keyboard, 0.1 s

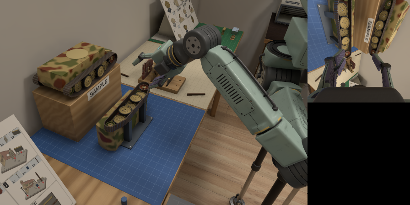R -6 411 664, -53 68 51, -69 -70 21, 76. Base. Camera 667, 3 63 78, 100 -4 0

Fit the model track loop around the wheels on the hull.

-
